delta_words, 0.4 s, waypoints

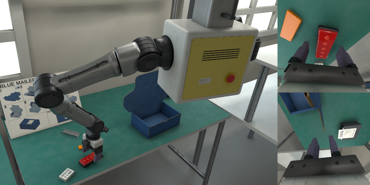R 267 664 1456, 0 100 0, -62 0 79, 31. L -174 895 949, -7 99 -8, 73 0 -68, 81. Base. Camera 1733, 3 49 87, 100 -7 0

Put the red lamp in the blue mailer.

R right 0 L right 1 down 21 away 1 close 7 B500500500
